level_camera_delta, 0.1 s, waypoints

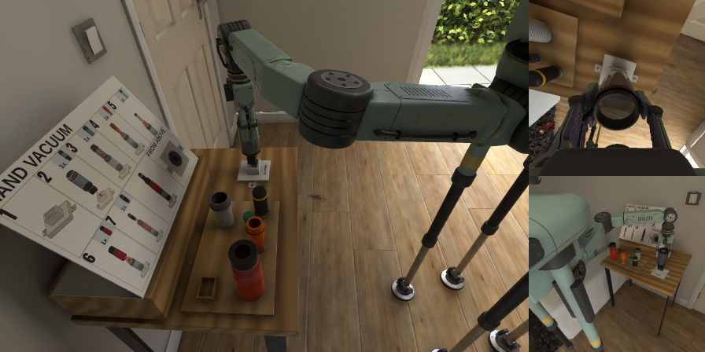R -83 447 704, 0 100 0, -19 0 98, 58. Base. Camera 618, -5 67 74, 100 8 0

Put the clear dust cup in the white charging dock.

R500519500500501500490 B500500500
